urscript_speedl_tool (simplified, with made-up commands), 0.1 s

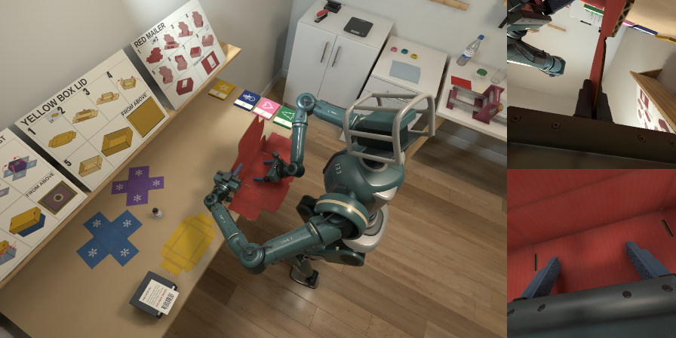R 104 1139 741, -68 64 36, 47 0 88, 100. L -4 1018 689, 48 -3 88, -88 8 48, 3. Base. Camera 1957, 5 83 55, 100 -6 0

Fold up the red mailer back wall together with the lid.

right: speedl(in_tool([0.000, 0.000, 0.000, 0.00, 0.00, 0.00]), a=5)
right: rq_move(24)
left: speedl(in_tool([0.003, 0.161, 0.001, -0.08, -0.21, -1.15]), a=5)
left: rq_move(244)
set_base([0.000, 0.000, 0.00])
